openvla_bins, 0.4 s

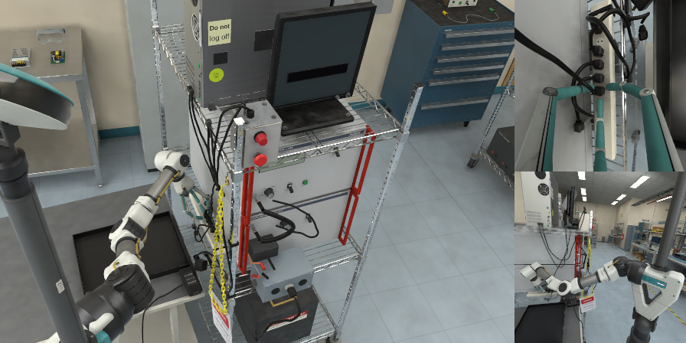R -221 174 2066, 43 74 51, -87 20 44, 28, tips 0 -21 200, 18 10 200, -18 10 200. Base. Camera 1608, 6 -74 -67

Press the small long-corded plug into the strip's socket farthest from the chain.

126 127 128 123 138 115 53 128 128 127 128 128 128 128 128 128 128 128 128
